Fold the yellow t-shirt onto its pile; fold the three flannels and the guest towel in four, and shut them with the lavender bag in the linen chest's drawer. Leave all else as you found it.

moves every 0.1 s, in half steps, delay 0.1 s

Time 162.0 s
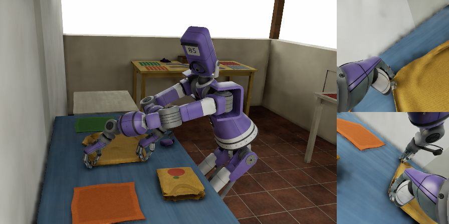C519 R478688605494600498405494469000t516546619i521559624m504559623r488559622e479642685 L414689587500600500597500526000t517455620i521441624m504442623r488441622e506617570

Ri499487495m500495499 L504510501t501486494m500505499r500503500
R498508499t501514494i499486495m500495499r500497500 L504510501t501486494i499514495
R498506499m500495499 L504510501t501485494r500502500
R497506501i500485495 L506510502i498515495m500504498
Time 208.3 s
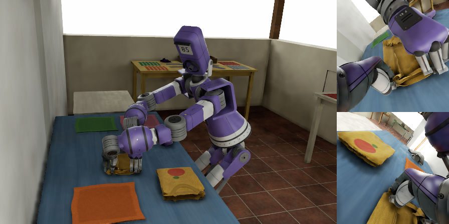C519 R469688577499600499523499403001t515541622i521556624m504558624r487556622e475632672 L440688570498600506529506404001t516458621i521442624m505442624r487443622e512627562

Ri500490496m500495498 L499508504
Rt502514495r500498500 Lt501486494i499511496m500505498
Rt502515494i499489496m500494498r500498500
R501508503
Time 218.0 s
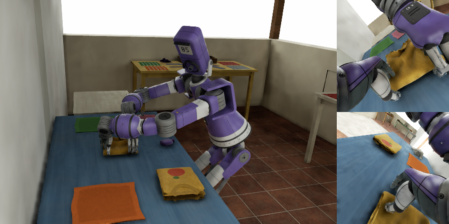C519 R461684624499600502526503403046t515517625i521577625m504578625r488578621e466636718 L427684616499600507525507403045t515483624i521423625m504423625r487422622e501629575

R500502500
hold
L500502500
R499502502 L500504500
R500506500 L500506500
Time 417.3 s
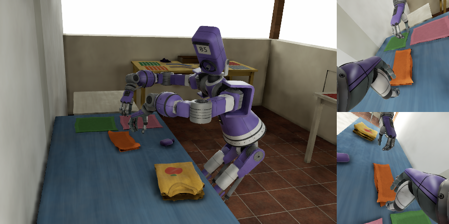C519 R445659696499600500473499404035t515522624i521572625m504572625r487572622e505618768 L468659630499600500582501442030t515476624i521431626m504430625r487430622e538605561

hold
L500500500
hold
R503500499
R504500498 B502498500
R508500496 B503496500
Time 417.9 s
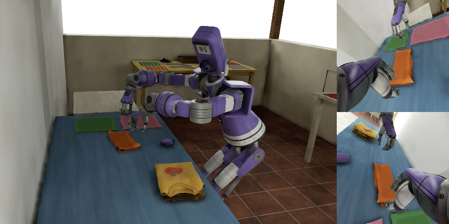C519 R446659696499600500473500404035t515522624i521572625m504572625r487572622e505618768 L468659630499600500582501442030t515476624i521431626m504430625r487430622e539606561

R509500494 B504495500
R511500491 B505494500
R516500487 B506492500
R517502485 B507491500
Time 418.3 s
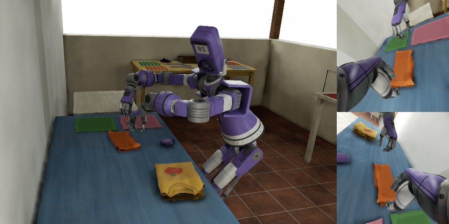C519 R446659696499600500473500404035t515522624i521572625m504572625r487572622e502618771 L465659632499600500582501442030t515476624i521431626m504430625r487430622e536606563

R519502486e502492504 B508490499
R523500484 B508489499
R524498482 B509488500
R524500482 B509488500
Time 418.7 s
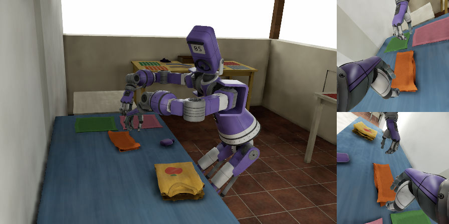C519 R446659696499600500473500404035t515522624i521572625m504572625r487572622e499617775 L460659636499600500582501442030t515476624i521431626m504430625r487430622e531606567

R525500481 B510488499
R526500479 B510487499
R526500479 B510487500
R528500480 B510487500
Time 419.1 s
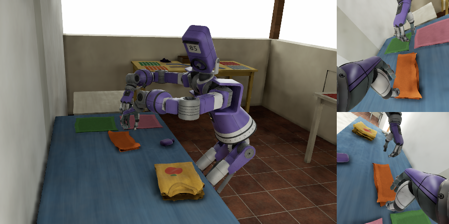C519 R446659696499600500473500404035t515522624i521572625m504572625r487572622e493617780 L455659640499600500581501442030t515476624i521431626m504430625r487430622e525606571

R528500480500498500500 B511487500
R525500481 B510487499
R522500481 B510488499
R523500484 B509489500
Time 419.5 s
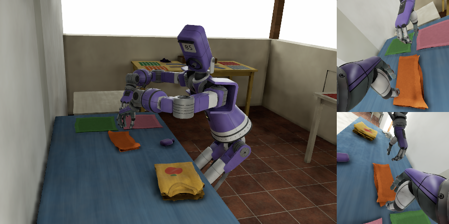C519 R445659697499600500473500404035t515522624i521572625m504572625r487572622e488617784 L449659645499600500581501442030t515476624i521431626m504430625r487430622e519606575

R523500484 B508490500
R520500484 B507490500
R519500486 B507491499
R515500488 B506493500
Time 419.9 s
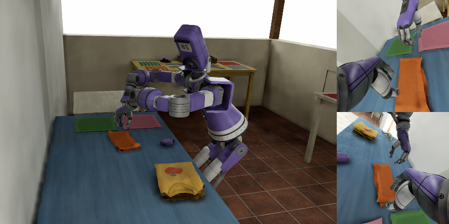C519 R445659697499600500473500404035t515522624i521572625m504572625r487572622e484617786 L445659647499600500581501442030t515476624i521431626m504430625r487430622e516606577

R512500489 B505494500
R508500491 B503495500
R505500496 B502497500
R504500498
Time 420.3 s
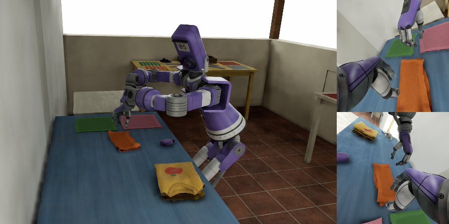C519 R445659697499600500473500404035t515522624i521572625m504572625r487572622e481618788 L443659650499600500581501442030t515476624i521431626m504430625r487430622e513606580

hold
R501500498
hold
hold
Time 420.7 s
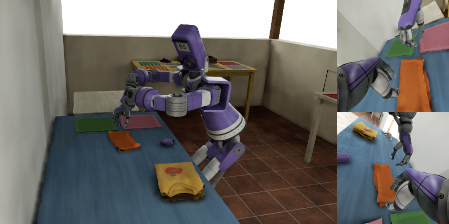C519 R445659696499600500473500404035t515522624i521572625m504572625r487572622e480618787 L443659649499600500581501442030t515476624i521431626m504430625r487430622e513606580

hold
hold
R502500494500496500500t500502500m500499500r500499500 L502496487
R502500487500492500500t501510498i500496499m500497499 L503492471
R504500476500486500500t500503500i500499500m500499500 L504486455
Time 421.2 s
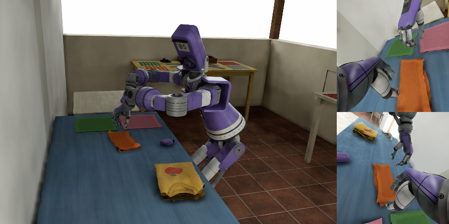C519 R445659696499600500474500403034t515522624i521572625m504572625r487572622e480618787 L443659649499600500581501442030t515476624i521431626m504430625r487430622e514606579

R504502469500482500500t501509498i500495499m500497499 L504482443
R505502463500480500500t499495501i500501501m500501500 L505482434
R506504458501480498500 L507482428498502499500
R507504454501478498500t499494501m500501501 L509484425
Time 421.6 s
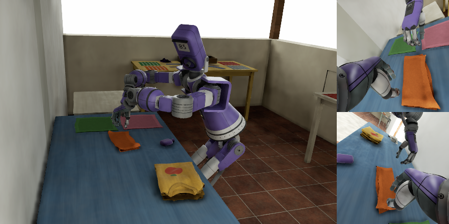C519 R447659689499600500488500401027t515527624i521569625m504570625r487571622e474620780 L444655635499600500581501442030t515476624i521431626m504430625r487430622e523605573

R509504451500478500500 L508484426501502498500e537494481
R509506451500480500500 L509488429501502498500
R509506451500482500500 L508490433
R508506448500482500500e476502450 L509494436500502500500
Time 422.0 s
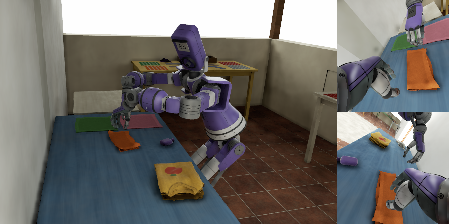C519 R448660680500600500502500400032t515524624i521570625m504570626r487571622e470621773 L446652622500600500580500440030t515476624i521431626m504430625r487430622e529605570

R508508445500482500500e478504450 L509498439
R509512436497482501500e478508440 L509500439498502499500
R510520430498482499500e479514433 L508502441498502499500
R511524426498482499500e483516428 L507504442500504500500
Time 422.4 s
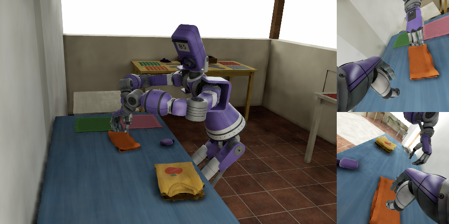C519 R450662668500600500515500401032t515523624i521570625m504570626r487571622e465623761 L447651608500600500579500439030t515476624i521431626m504430625r487430622e535606568

R513528422497484501500e487518426 L507504442500504500500
R513534422497484501500e491520427 L508506445500504500500
R512538428497486501500e495522432 L510508449500504500500
R508542441496486499500 L509508451500506500500
